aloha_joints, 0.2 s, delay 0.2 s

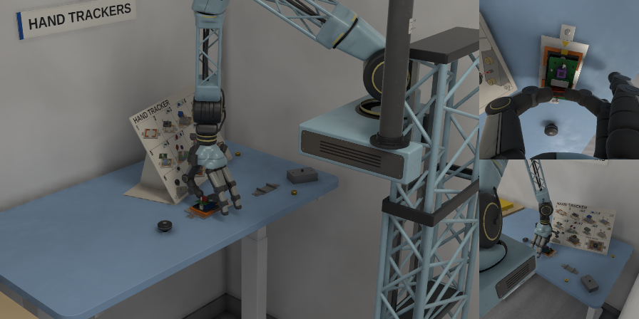R joints -31 52 -16 122 70 18 127, 549 170 891, -2 8 -100, -100 -8 1, 17, tips 0 -23 157, 30 98 175, 0 17 161, -30 95 176. Torso joints 694. Base. Camera -758 1565 1791, 60 -71 -38, -77 -64 0
[-0.534, 0.906, -0.274, 2.131, 1.222, 0.313, 2.222, 0.11, 0.000, -0.023, 0.157, 0.030, 0.098, 0.175, 0.000, 0.017, 0.161, -0.030, 0.095, 0.176, 0.694, 0.000, 0.000, 0.000]

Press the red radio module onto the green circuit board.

[-0.524, 0.916, -0.262, 2.126, 1.233, 0.303, 2.208, 0.01, 0.000, -0.007, 0.150, 0.030, 0.098, 0.175, 0.000, -0.009, 0.145, -0.030, 0.095, 0.176, 0.694, 0.000, 0.000, 0.000]
